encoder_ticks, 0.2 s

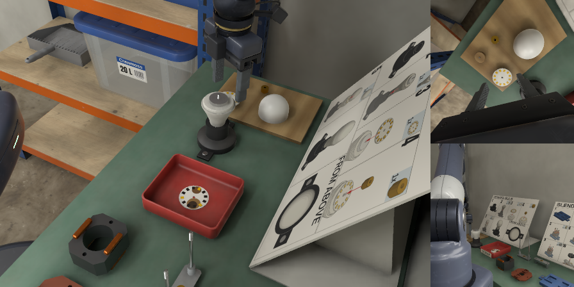R joints -30 55 72 0 53 -5, 520 269 54, 0 -1 -100, 59 -81 1, 64. Torso joints 514. Camera 493 -394 547, 1 71 -70, 100 3 3
1702,2674,2865,2043,2654,1988,64,514

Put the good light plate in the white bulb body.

1704,2694,2865,2050,2634,1982,58,514
